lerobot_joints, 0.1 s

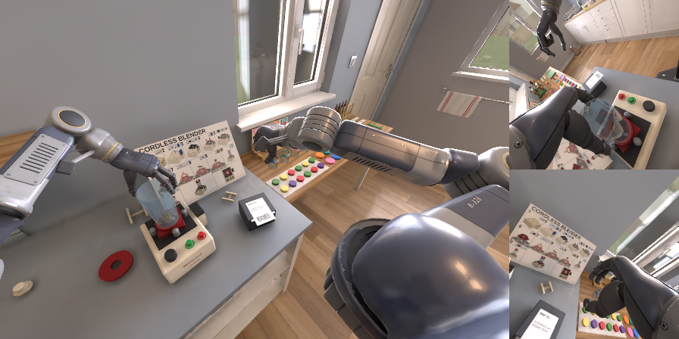R joints 88 99 -73 120 67 -58 50, 483 -323 331, 33 -2 -94, 94 -10 33, 38, tips 15 20 124, 24 74 126, 6 74 125, -10 40 66, -22 39 60. L joints 4 92 -69 31 111 -97 -80, 576 0 265, -1 0 -100, 38 92 -1, 89, tips 14 6 125, 23 -98 126, 6 -97 126, -10 -43 56, -22 -42 51. Torso joints 601. Base. Head -33 39. Camera 106 -48 653, 65 -42 -64, -54 -84 0
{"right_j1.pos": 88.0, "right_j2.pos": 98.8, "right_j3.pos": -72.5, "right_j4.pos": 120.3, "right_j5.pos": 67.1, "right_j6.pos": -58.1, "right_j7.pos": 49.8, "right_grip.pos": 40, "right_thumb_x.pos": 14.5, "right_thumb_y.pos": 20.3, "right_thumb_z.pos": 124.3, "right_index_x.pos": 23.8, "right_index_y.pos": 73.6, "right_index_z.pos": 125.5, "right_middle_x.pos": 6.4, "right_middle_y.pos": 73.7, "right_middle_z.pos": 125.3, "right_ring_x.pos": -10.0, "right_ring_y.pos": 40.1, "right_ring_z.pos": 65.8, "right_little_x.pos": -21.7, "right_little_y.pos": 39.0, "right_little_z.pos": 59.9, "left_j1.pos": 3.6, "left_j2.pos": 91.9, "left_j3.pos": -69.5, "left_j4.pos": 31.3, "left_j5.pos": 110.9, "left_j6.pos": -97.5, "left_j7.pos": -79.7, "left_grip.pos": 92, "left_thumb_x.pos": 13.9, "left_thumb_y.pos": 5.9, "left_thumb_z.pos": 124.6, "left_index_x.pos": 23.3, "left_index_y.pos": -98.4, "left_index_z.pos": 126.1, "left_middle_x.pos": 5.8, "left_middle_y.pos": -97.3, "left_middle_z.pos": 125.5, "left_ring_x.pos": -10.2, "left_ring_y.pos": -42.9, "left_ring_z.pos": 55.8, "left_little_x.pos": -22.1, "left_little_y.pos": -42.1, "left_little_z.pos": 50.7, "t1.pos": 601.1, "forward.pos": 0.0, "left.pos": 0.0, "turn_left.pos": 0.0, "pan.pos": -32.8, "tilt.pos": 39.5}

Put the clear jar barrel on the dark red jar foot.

{"right_j1.pos": 88.0, "right_j2.pos": 98.8, "right_j3.pos": -72.5, "right_j4.pos": 120.4, "right_j5.pos": 67.0, "right_j6.pos": -58.2, "right_j7.pos": 49.9, "right_grip.pos": 40, "right_thumb_x.pos": 14.7, "right_thumb_y.pos": 20.4, "right_thumb_z.pos": 124.3, "right_index_x.pos": 23.8, "right_index_y.pos": 74.1, "right_index_z.pos": 125.2, "right_middle_x.pos": 6.4, "right_middle_y.pos": 73.9, "right_middle_z.pos": 125.1, "right_ring_x.pos": -10.0, "right_ring_y.pos": 40.0, "right_ring_z.pos": 65.9, "right_little_x.pos": -21.5, "right_little_y.pos": 39.0, "right_little_z.pos": 60.0, "left_j1.pos": 7.6, "left_j2.pos": 91.0, "left_j3.pos": -70.3, "left_j4.pos": 39.0, "left_j5.pos": 110.5, "left_j6.pos": -91.8, "left_j7.pos": -70.5, "left_grip.pos": 96, "left_thumb_x.pos": 14.3, "left_thumb_y.pos": 8.2, "left_thumb_z.pos": 124.5, "left_index_x.pos": 22.8, "left_index_y.pos": -100.5, "left_index_z.pos": 126.1, "left_middle_x.pos": 5.8, "left_middle_y.pos": -99.8, "left_middle_z.pos": 125.5, "left_ring_x.pos": -10.2, "left_ring_y.pos": -41.8, "left_ring_z.pos": 55.8, "left_little_x.pos": -21.6, "left_little_y.pos": -41.7, "left_little_z.pos": 51.0, "t1.pos": 601.5, "forward.pos": 0.1, "left.pos": -0.1, "turn_left.pos": 0.0, "pan.pos": -32.8, "tilt.pos": 39.5}
